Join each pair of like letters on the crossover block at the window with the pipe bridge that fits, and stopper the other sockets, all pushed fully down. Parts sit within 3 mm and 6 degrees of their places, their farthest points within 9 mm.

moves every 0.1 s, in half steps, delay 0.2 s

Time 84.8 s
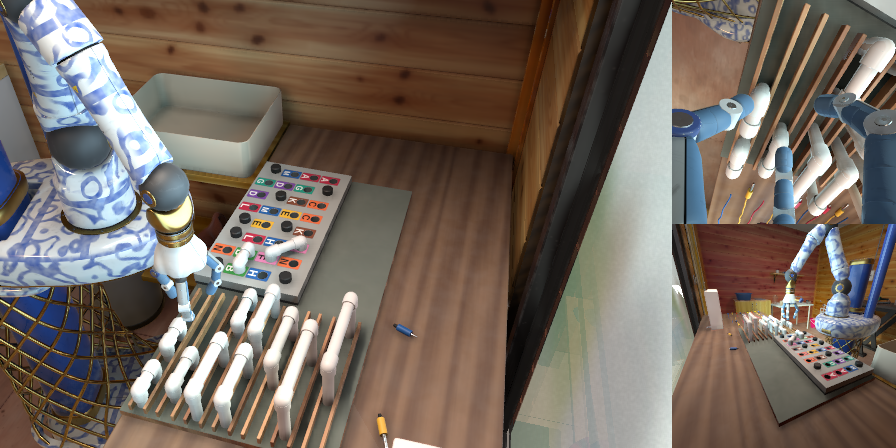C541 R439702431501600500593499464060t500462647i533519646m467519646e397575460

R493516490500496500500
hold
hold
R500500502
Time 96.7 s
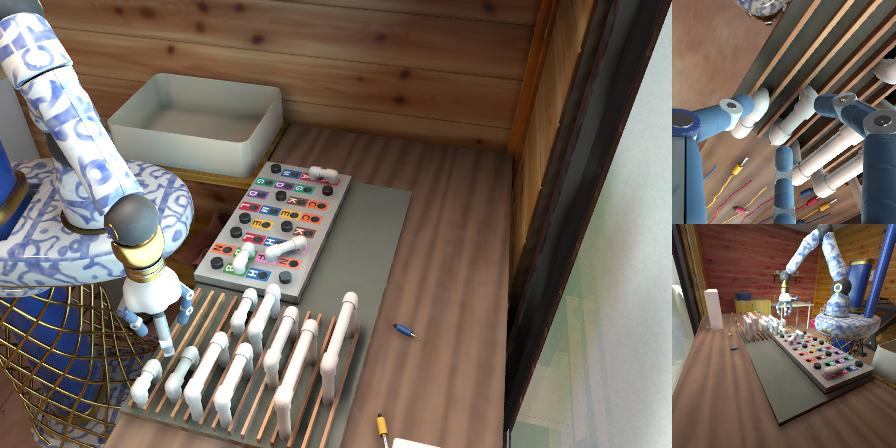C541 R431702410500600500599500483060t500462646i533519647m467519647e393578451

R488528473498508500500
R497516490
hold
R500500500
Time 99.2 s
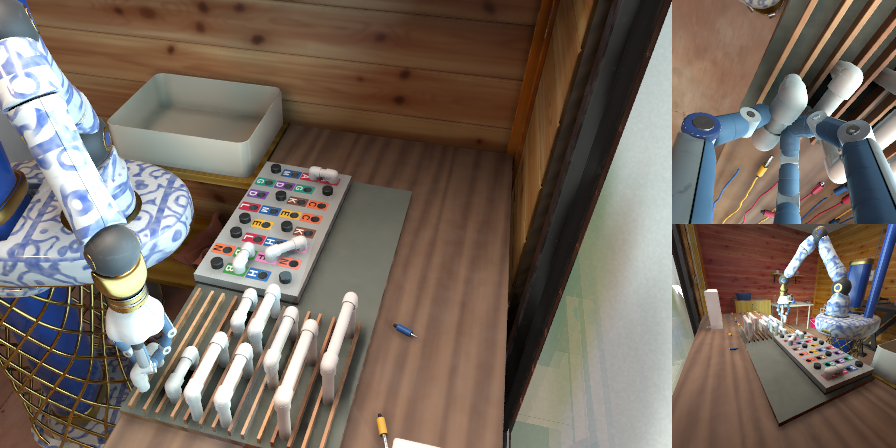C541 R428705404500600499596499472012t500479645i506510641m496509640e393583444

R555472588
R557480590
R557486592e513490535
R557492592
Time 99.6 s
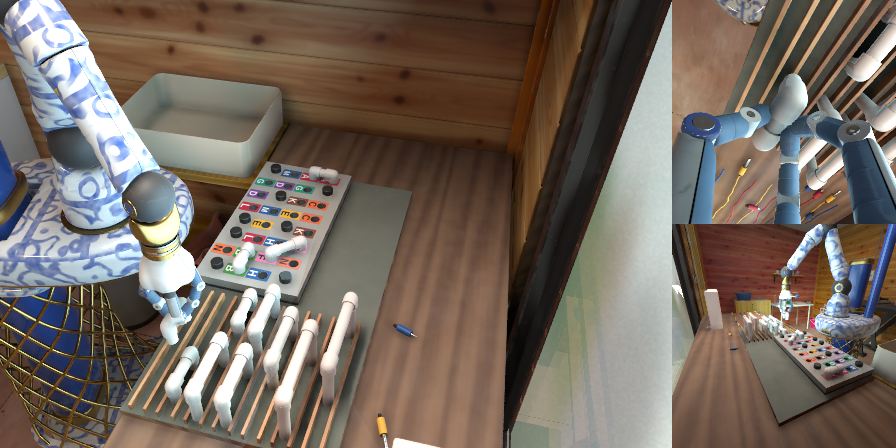C541 R439696422500600499596499473012t500479645i506510641m496509640e396576459

R557496592
R557498594
R557500594
R557500592
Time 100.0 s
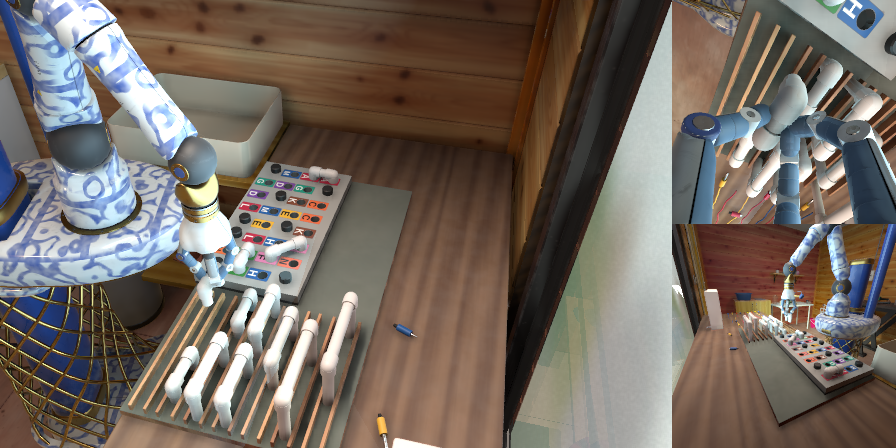C541 R452695442500600499596499473012t500479645i506510641m496509640e399574466

R559500592
R559500592
R557500592
R557500592
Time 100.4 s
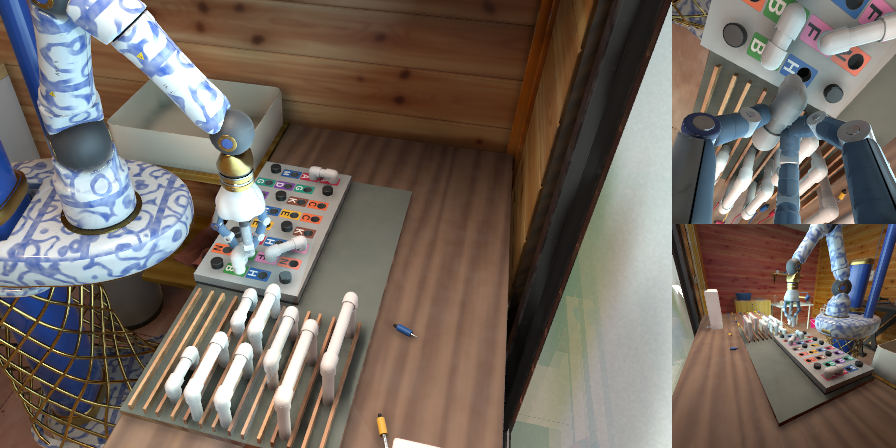C541 R464695463500600499596500473012t500479645i506510641m496509640e406574469

R557500592502502498500
R557502592e553520506
R557502592e557524508
R557506592e561528515
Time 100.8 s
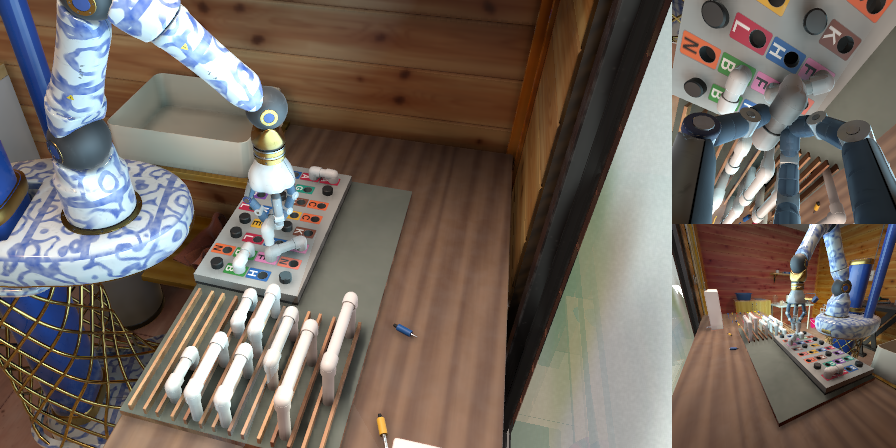C541 R477695483500600500596500472012t500479645i506510641m496509640e416577472

R557512592
R555520588
R550530580
R541538567
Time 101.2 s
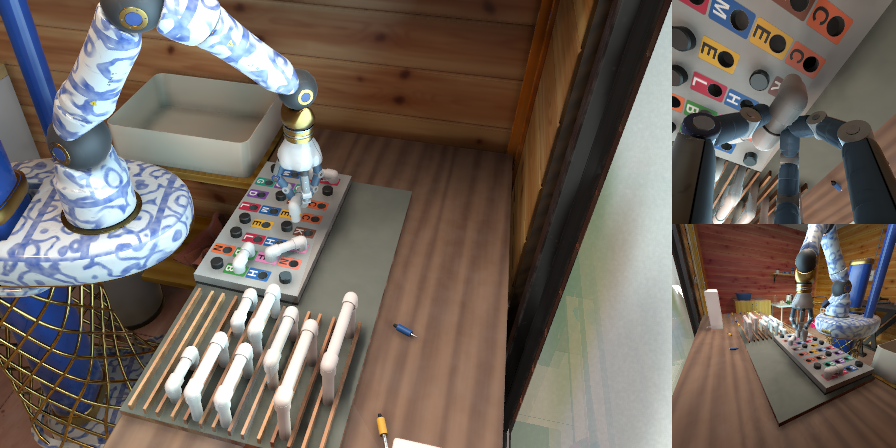C541 R490697503500600500596500471012t500479645i506510641m496509640e429583475

R527538544
R514532521
R504516506
R502504500
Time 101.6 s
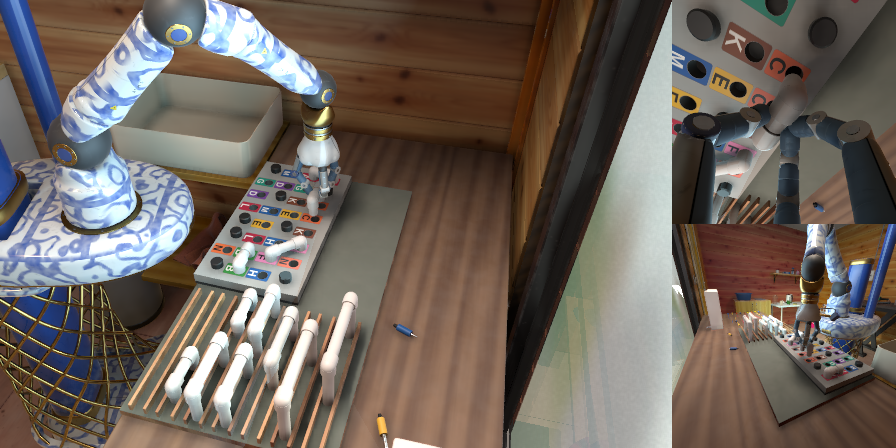C541 R497705516500600500596500472012t500479645i506510641m496509640e442591481

hold
hold
R500506498498496506500
R502512498497494510500
R504516500497496508500
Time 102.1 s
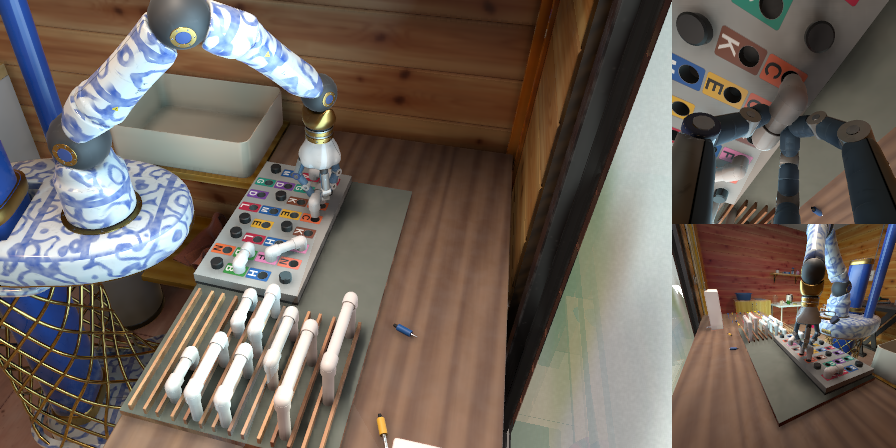C541 R498706516501600500596499472012t500479645i506510641m496509640e443593482

R502516500
R500520500
R500526500
R498534500
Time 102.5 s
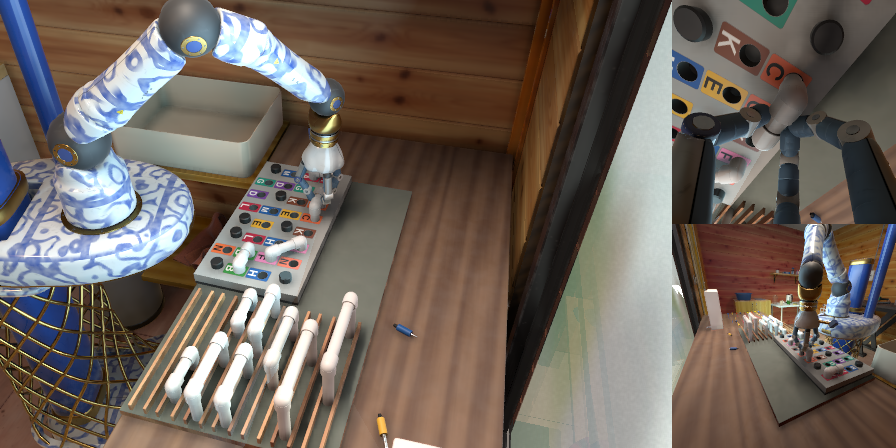C541 R498709516495600498597504474012t500479645i506510641m496509640e447596482

R498536498
R498528498
hold
Rm521481480
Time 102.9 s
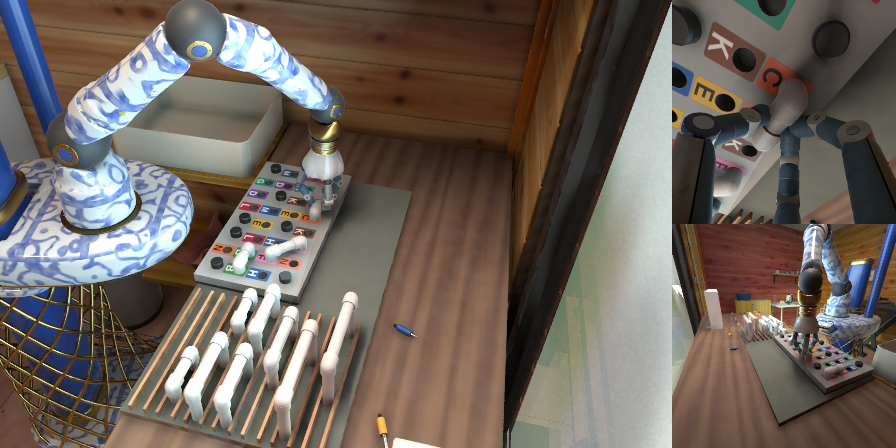C541 R498714516495600498597504474012t500479645i506510641m497509640e449599483

hold
Rt500525487i481485485m517486486
R498510498t500509497i493494496m506495496
R498502498t500499500i500500501m499500500e500502494
Rt500499500i501500500m499500500e502502494
Rt500498500i501500500m498501500
Rt500498500i500500499m497501501
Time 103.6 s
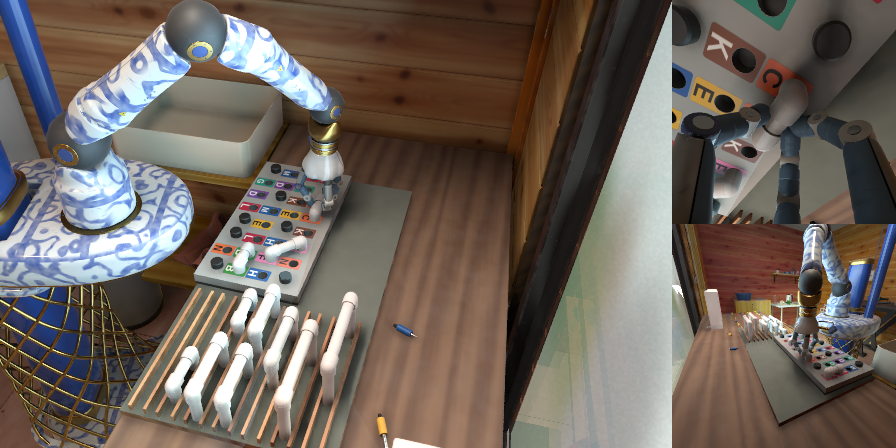C541 R498714516495600498597504474014t500478646i507511641m496509640e449599483

Rt500494500i506502501m491504503
Rt500489500i513504503m483506505
Rt500492501i515505504m480508506
R500498500t500497500i514502503m479507505
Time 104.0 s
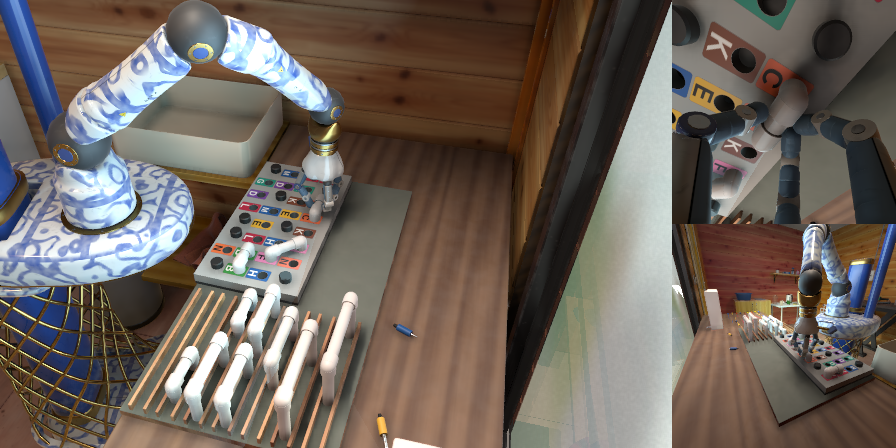C541 R498714516495600498597504474019t500475646i510513642m495510640e449599482

Ri509500502m488502503
R500488498t500496500i509501501m491501501
R498468494t500494501i508503501m494501501
R488452475500500498500
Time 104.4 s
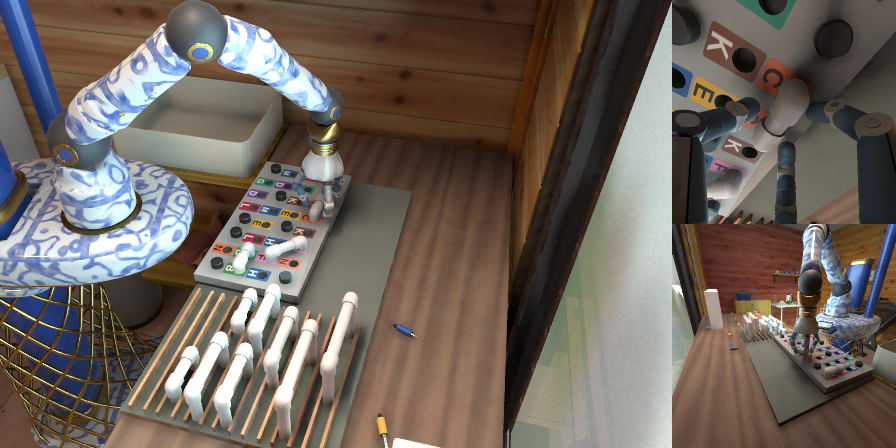C541 R498714516495600498597504474047t500468646i525516646m473518646e449599482

R474446444500500494500t500497500
R461454417499500492500
R455468405497500492500
R454480403497500492500
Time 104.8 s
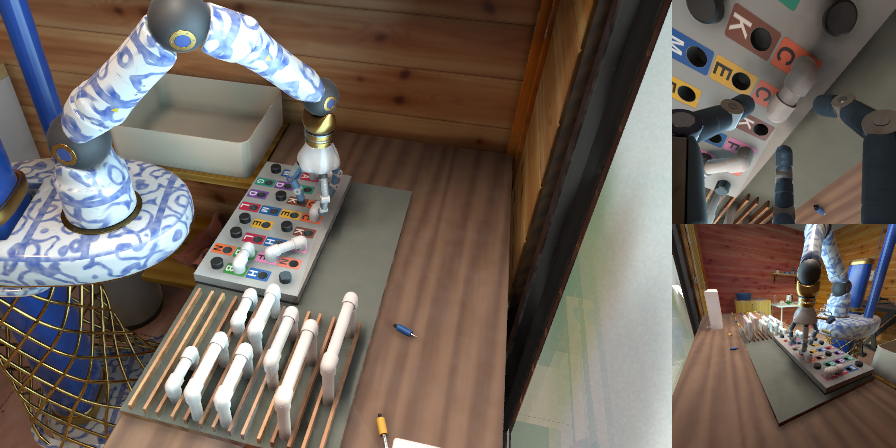C541 R495705510498600498597502474059t500462647i533519647m467519647e442591479

R454488401499500492500e435468467
R454494399499500492500e437474469
R454498399497500490500e442478476
R454500403497500490500
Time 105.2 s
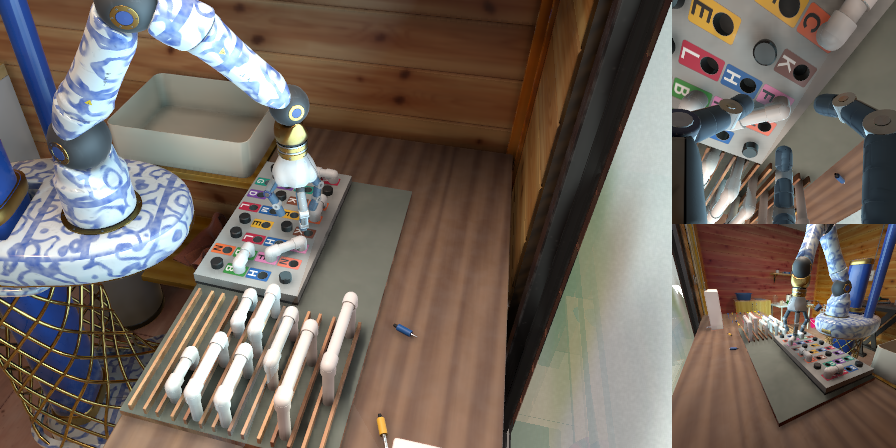C541 R486700489505600497597494474060t500462646i533519647m467519647e426582472

R454500401497500492500
R454502399497500492500
R454506401497500492500
R455512405497500492500
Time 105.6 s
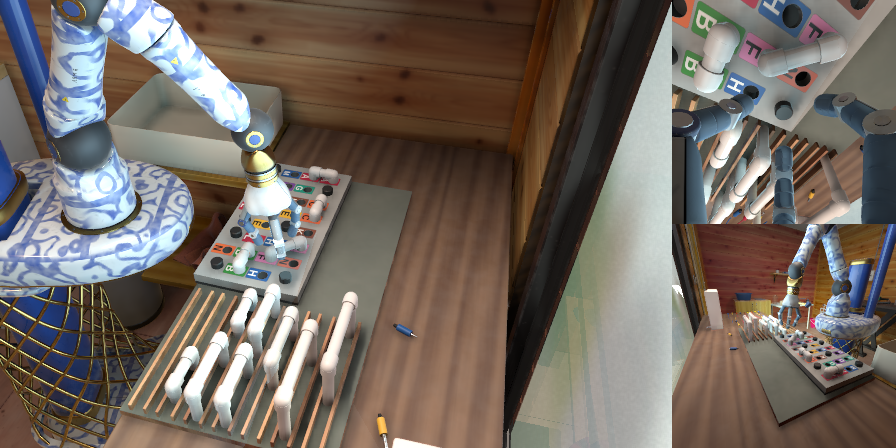C541 R476700467512599496596487475060t500462646i533519647m467519647e413577467

R459522413499500492500
R469528432500500494500
R481530459498500496500
R491522483
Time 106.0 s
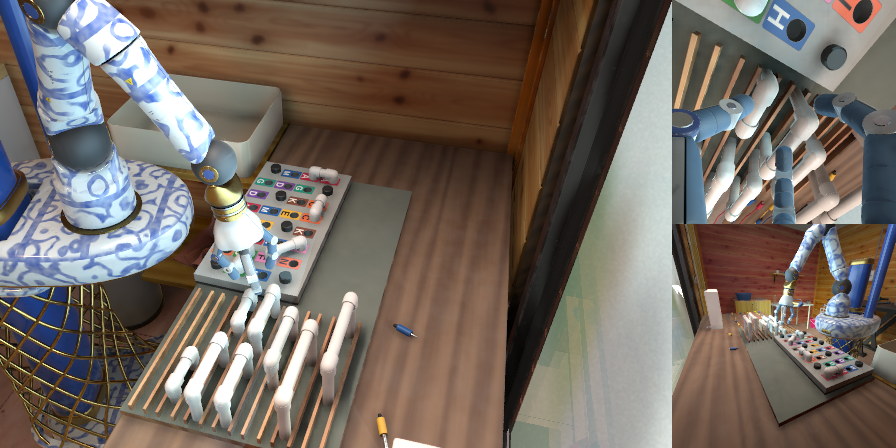C541 R466703446519598495595481475060t500462646i533519647m467519647e406577460

hold
hold
hold
R500520500500502500500t500505500i495497500m506497500
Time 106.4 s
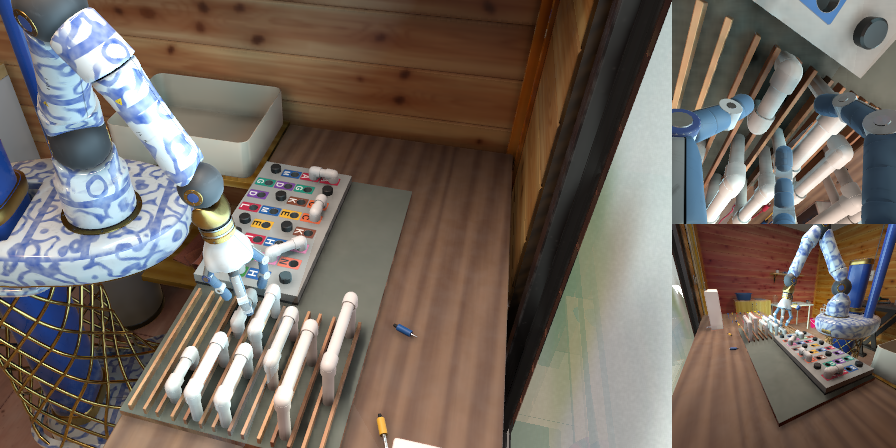C541 R464707440521598495595479475060t500462646i533519647m467519647e407579456

R498538500t500511500i490494500m510494500
R498538502t500512500i489494500m511494500
R496526502t500512500i489494500m511493500
R498514502t500512500i489494500m511494499
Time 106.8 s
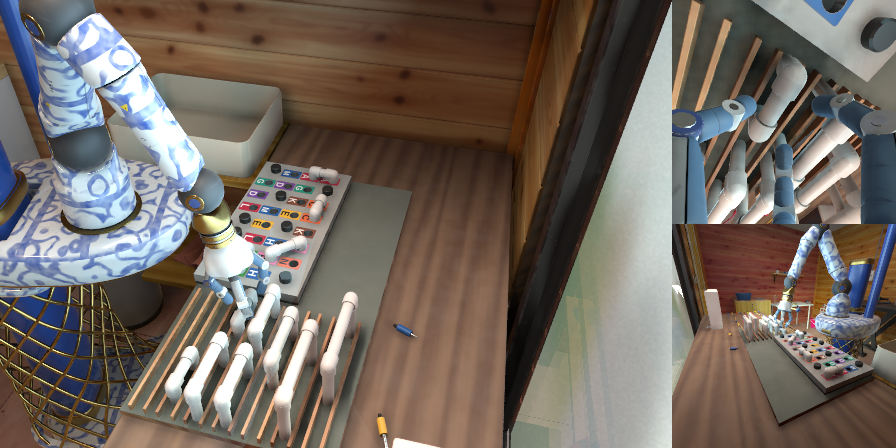C541 R463712440520598494594479475052t500466647i529517647m471517647e410580455

R500504500t500503499i495497498m506497498
Rt500513494i483489491m518489490
Rt500524486i471481478m529481478
R500500500t500532480i466479470m534479470
